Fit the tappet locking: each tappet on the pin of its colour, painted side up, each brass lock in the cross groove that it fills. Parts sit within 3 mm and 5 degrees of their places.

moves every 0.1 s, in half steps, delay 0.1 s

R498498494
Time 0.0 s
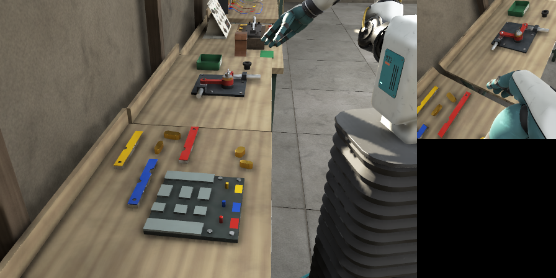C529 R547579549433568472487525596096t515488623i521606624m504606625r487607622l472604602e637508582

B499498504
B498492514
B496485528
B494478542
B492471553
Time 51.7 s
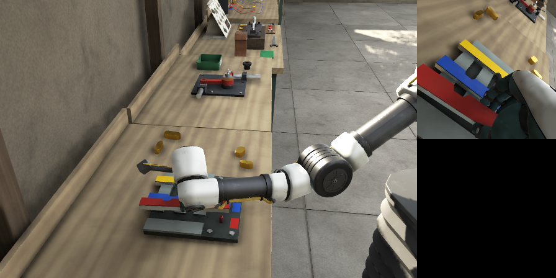C529 R480658448493600502506498600024t517528624i521567626m503566625r488566621l473563609e563619427

B507519489
B504512493
hold
hold
hold
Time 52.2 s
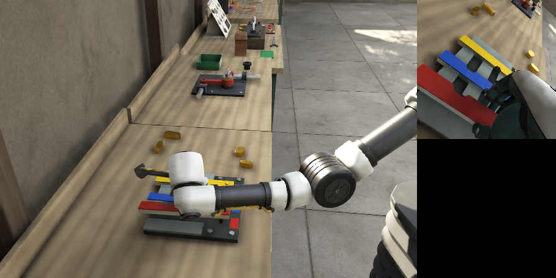C529 R480658444493600502509498600024t517528624i521567626m503566625r488566621l473563609e562620420

hold
hold
hold
hold
hold
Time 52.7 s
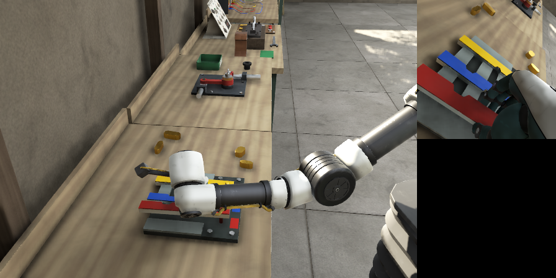C529 R480658444493600502509498600024t517528624i521567626m503566625r488566621l473563609e562619420

hold
R504494516500500504500
R504500526499500509500
R504508526499498509500
R503512514500498506500
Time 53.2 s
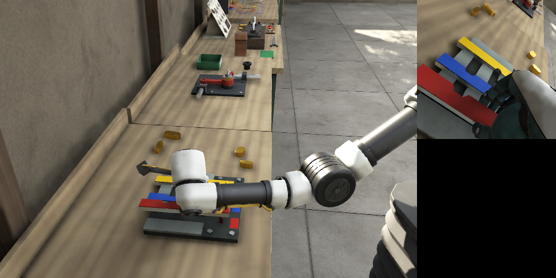C529 R480659447490600502509499600024t517528624i521567626m503566625r488566621l473563609e563622422

R504508505
R504502499
R504498499
R504500499501500502500
R504502499
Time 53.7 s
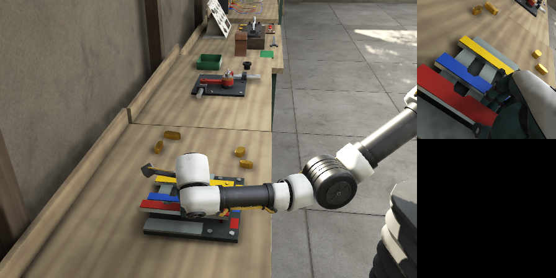C529 R480663450488599502508499600024t517528624i521567626m503566625r488566621l473563609e565624423

R504502499499500503500
R503502497
R502502499
R502500499
R502498499501500497500
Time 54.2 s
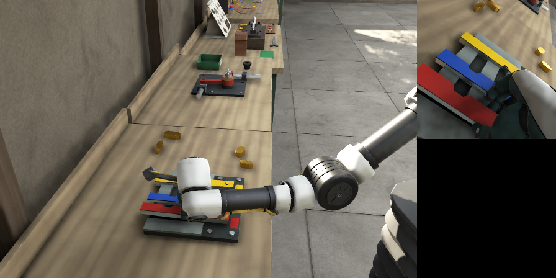C529 R480666450487599501508500600024t517528624i521567626m503566625r488566621l473563609e566625424

R501496497500500496500
R501494497
R504492499499500498500
hold
hold
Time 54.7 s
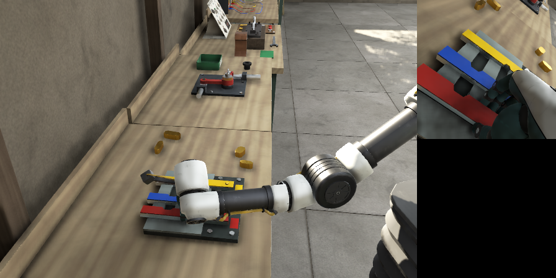C529 R480667450489599501508500600024t517528624i521567626m503566625r488566621l473563609e565624424

hold
R502496499t501518494i500489497m500495498r500498500
Rt499500500i500499500m500499500r500499500
Rt500498500i500502500m500502500r500502500l500502500
Rt500497500i500504500m500504500r500505500l500505500
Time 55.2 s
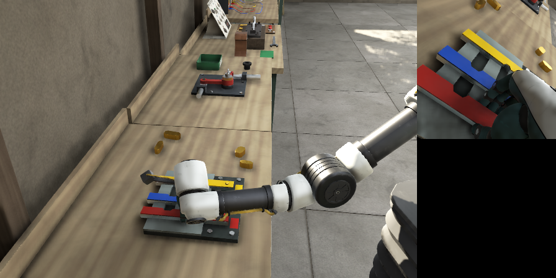C529 R480668450489599501508500600027t517525625i521567626m503567625r487566622l473563609e564623424

Rt500493500i500508500m500509500r500508500l500511500
Rt499493500i500506500m500506500l500511500
Rt499496500i500502500r500504500
Rt499500500m501500500
hold
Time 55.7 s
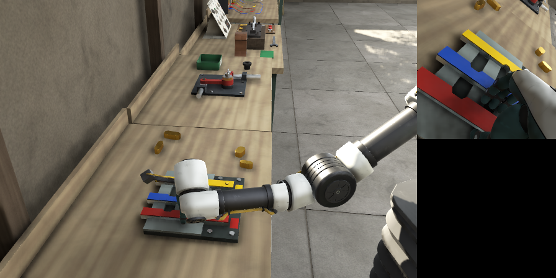C529 R480667450489599501508500600040t516519624i521574626m504574625r487574622l473576609e564623424

hold
R503482497
R503468497
R501462497
R504468499
R502478499
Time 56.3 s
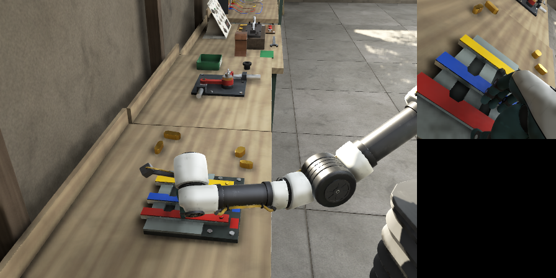C529 R480662450489599501508500600039t515519624i521574626m504574625r487574622l473576609e564623424

hold
hold
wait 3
Rt500497501i500505501m500496498r500499500
Rt499487501i498515501m500483488r501486494l501494499
Rt500477500i496525499m501471468r502470476l504476491
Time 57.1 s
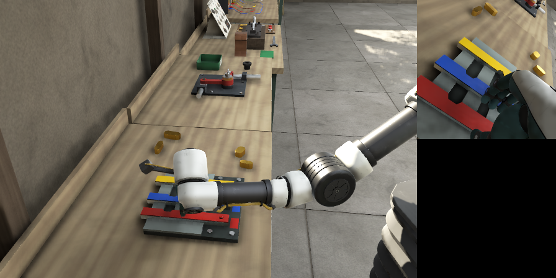C529 R480661450489599501508500600042t515517625i521577627m504571623r487573621l473576609e564622424

Rt500474498i495522498m502477459r502469457l507463469
Rt500481497i496516497m502489466r503483455l504473459
Rm501497485r501497472l503489466
Rm500499494r500500489l500500482
Rm500500497r500501497
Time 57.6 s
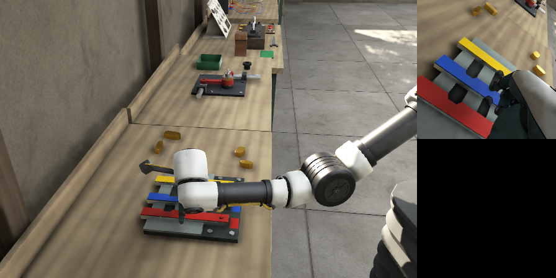C529 R480661450489599501508500600070t515489623i515605624m506543578r490540569l478538565e564622424

Rr500500498l500501497
R504494499t500508502i500496502l500500498
R513484506501502504500t500518502i500489502
R528472517501504508500i500487501
R549476535502506516500t500511500i500488500
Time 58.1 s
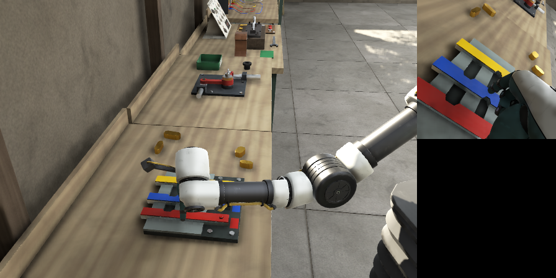C529 R482659451488599501509500600055t515500625i515597626m506543575r490540566l478539560e564623424

R569488551502508523500t500509500i500490500
R583498561504510526500t500511500i500489500
R589498565504510528500t500511500i500488500
R589498565506510528500t500509500i500489500
R589498565506510528500t500499500i500498500
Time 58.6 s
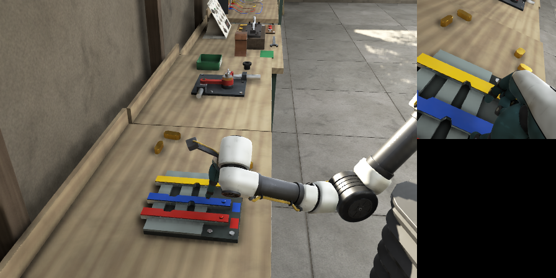C529 R500657466466594505517500599029t515517625i515578626m506543575r490540566l478539560e583642432

R589498565507512529500t501511498i501487498m500500498r500500498l501501499
R589500567507512529500t500503500i500496500m500500499r499500500l501500500
R589500565509512529500t500501500i500499500r500500501
R589500565508510527500t499499500i499503500m500500501r500500501
R589500565508510527500
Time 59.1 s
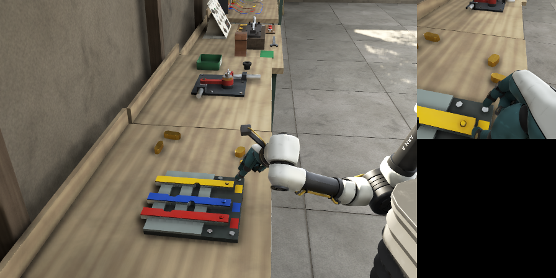C529 R522657484444581515526500596021t515521625i515571625m506543574r490540566l479539560e612653450

R587500566511510528500t500501500
R580500559510510526500
R574500553508510522500
R559500544507508519500
R544498532506506515500
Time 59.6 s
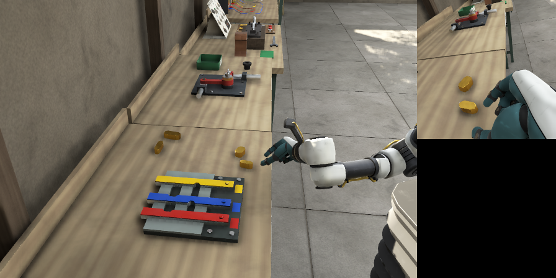C529 R543657501428565526534500594020t515522624i515571625m506543574r490540566l479539560e642644478

R524498519504504509500
hold
hold
hold
hold
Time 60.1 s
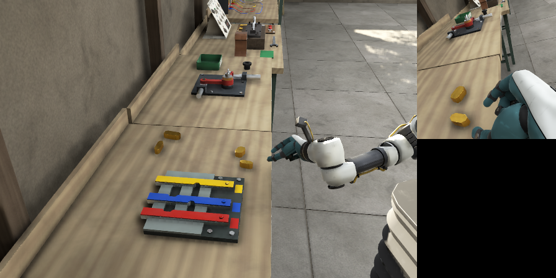C529 R547657505425560529536500593020t515522624i515571625m506543574r490540566l479539560e650635488

hold
hold
R497500497
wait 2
R497498497
hold
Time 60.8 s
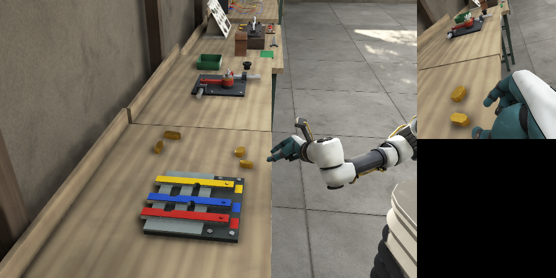C529 R547657505425560529536500593020t515522624i515571625m506543574r490540566l479539560e649636487

R492498501499500498500
R476498511498500494500
R455502523496500491500
R438510534495500487500
R434518536494500485500
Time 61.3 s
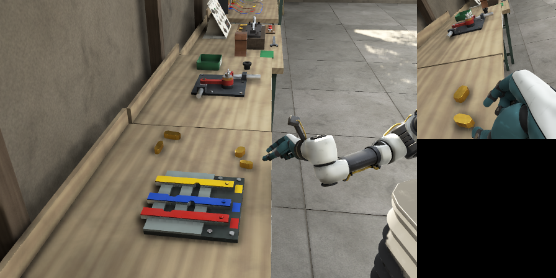C529 R542658508427563528536500593020t515522624i515571625m506543574r490540566l479539560e644636489

R443530530494500485500
R457538523496502489500
R473538512
R487532505499500498500
R494528502
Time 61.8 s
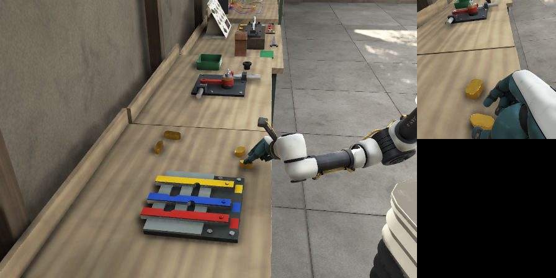C529 R530667515435571526537500593020t515522624i515571625m506543574r490540566l479539560e631640486

R498522501
hold
hold
hold
R501498497
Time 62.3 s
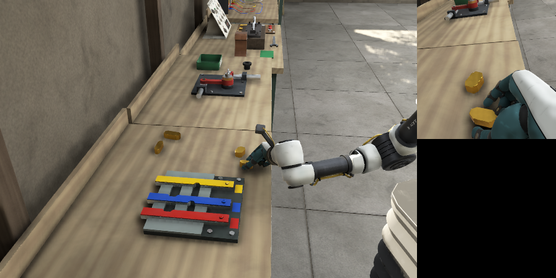C529 R529672516435572525537500593020t515522624i515571625m506543574r490540566l479539560e630642483

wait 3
R501496497t500505500i500497501
hold
Rt500505500i500496500
Rt500504500i500493500
Rt500504500
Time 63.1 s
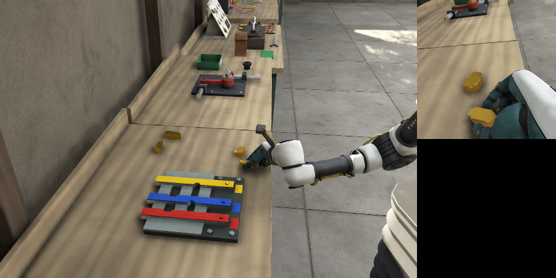C529 R529672516435572525537500593013t515528624i515568626m506543574r490540566l479539560e631642483

Rt500504500i500494500
Rt500504500i501493500
R499498498t500500499i501497499
Rt500507498i501492497m500500499r500500499l500500499
Rt501514496i502486495m500500497r500500497l500500497
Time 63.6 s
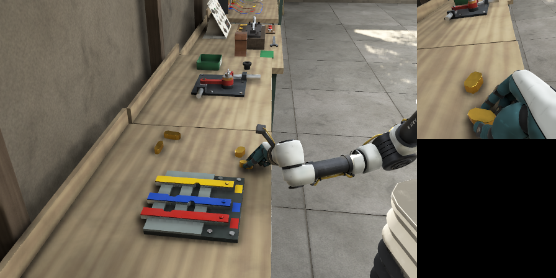C529 R529672516435572525537500593008t515530624i516562626m506543574r490540566l479539560e631642483

Rt502518494i503483494l501500497
Rm500500497r500500497
Rm500500497r500500497l501501497
Rm500500497
Rm500500497r500500497l500500498
Rm500500497r500500497l500500498
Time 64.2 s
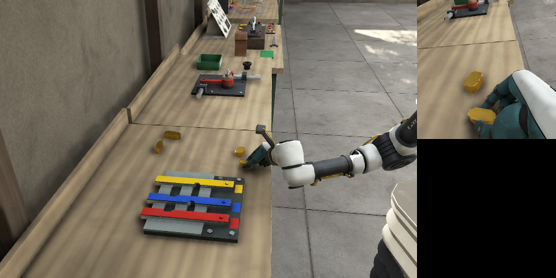C529 R529672516435572525537500593005t515532624i516561625m507544569r490540561l479540555e631642483

hold
R499494498m500500497r500501498l500501498
hold
hold
Rm500501498r499501499l500501499
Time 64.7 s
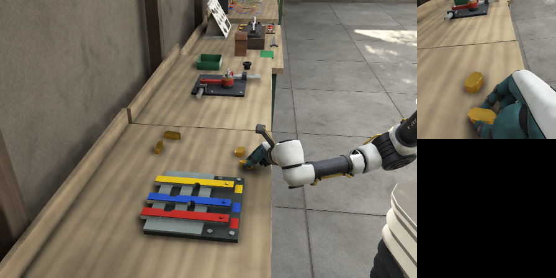C529 R529672516435572525537500593006t515532624i516561625m507544564r490541557l479541552e630642483

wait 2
R499478498t503516495r500501499
R499454496
R494438489502492499500
R485436478499480498500
R475454469499472498500
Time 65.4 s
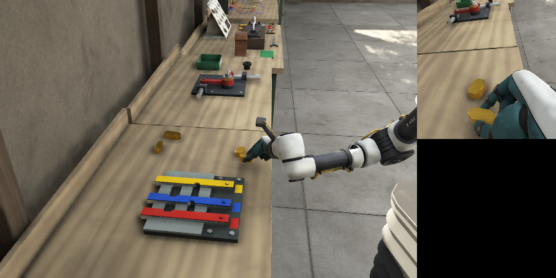C529 R528663514434572523533500594006t516532624i516561625m507545563r490542556l478541551e630637490

R469478463500466500500
R468494461500462500500
R467496459501460502500
R465498460501460502500
R465498460500462500500
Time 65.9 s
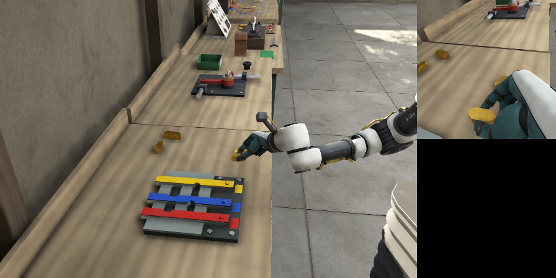C529 R521659505431572503504500600006t516532624i516561625m507545563r490542556l478541551e631635493

R465496460500462500500
R465496460500460500500
R465496460500460500500
R464496460500462500500
R464496460498462501500
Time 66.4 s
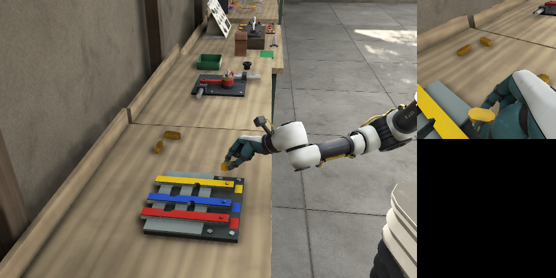C529 R512659494434572479469500595006t516532624i516561625m507545563r490542556l478541551e630633494

R465496460498462501500
R465496460500462500500
R465496460500462500500
R463496458501462502500
R463496458501462502500
